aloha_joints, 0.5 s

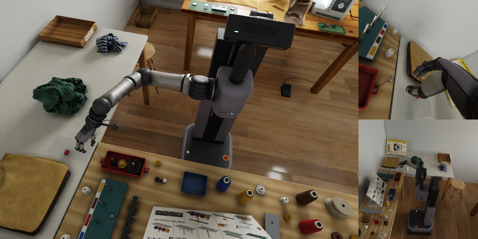R joints 112 103 85 88 -110 -60 19, 419 -600 891, 17 -10 -98, 83 -52 20, 28, tips 12 19 105, 20 60 105, 5 60 106, -8 34 56. Torso joints 610. Base. Camera 761 -202 1728, -55 -3 -83, -14 99 6
[1.959, 1.800, 1.476, 1.542, -1.923, -1.039, 0.331, 0.35, 0.012, 0.019, 0.105, 0.020, 0.060, 0.105, 0.005, 0.060, 0.106, -0.008, 0.034, 0.056, 0.610, 0.000, 0.000, 0.000]

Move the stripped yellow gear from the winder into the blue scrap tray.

[1.988, 1.823, 1.526, 1.678, -1.770, -1.120, -0.022, 0.36, 0.012, 0.018, 0.105, 0.020, 0.060, 0.105, 0.005, 0.060, 0.106, -0.008, 0.034, 0.056, 0.610, 0.000, 0.000, 0.000]
